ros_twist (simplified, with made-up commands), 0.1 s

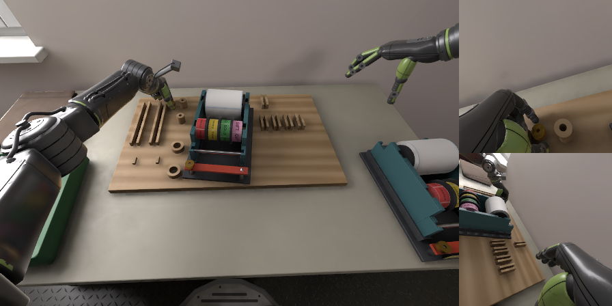R 568 -353 220, 6 19 -98, 71 68 18, 96, tips 15 -12 123, 21 106 124, 4 107 126, -12 107 121, -28 104 102. L 738 210 33, 8 -24 -97, -96 -29 0, 19, tips 15 -23 125, 16 -70 125, 6 -43 75, -10 -40 66, -22 -39 60. Base. Head 0 52. Camera 99 -2 545, 62 0 -79, 0 -100 0

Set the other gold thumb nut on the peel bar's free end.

right_twist: {linear: {x: 0.000, y: 0.000, z: 0.000}, angular: {x: 0.00, y: 0.00, z: 0.00}}
right_gripper: {position: 0.096}
right_thumb: {thumb_x: 0.000, thumb_y: 0.000, thumb_z: 0.000}
right_index: {index_x: 0.000, index_y: 0.000, index_z: 0.000}
right_middle: {middle_x: 0.000, middle_y: 0.000, middle_z: 0.000}
right_ring: {ring_x: 0.000, ring_y: 0.000, ring_z: 0.000}
right_little: {little_x: 0.000, little_y: 0.000, little_z: 0.000}
left_twist: {linear: {x: 0.000, y: 0.000, z: 0.000}, angular: {x: 0.00, y: 0.00, z: 0.00}}
left_gripper: {position: 0.019}
left_thumb: {thumb_x: 0.000, thumb_y: 0.000, thumb_z: 0.000}
left_index: {index_x: 0.000, index_y: 0.000, index_z: 0.000}
left_middle: {middle_x: 0.000, middle_y: 0.000, middle_z: 0.000}
left_ring: {ring_x: 0.000, ring_y: 0.000, ring_z: 0.000}
left_little: {little_x: 0.000, little_y: 0.000, little_z: 0.000}
cmd_vel: {linear: {x: 0.000, y: 0.000}, angular: {z: 0.00}}
head: {pan: 0.00, tilt: 0.00}
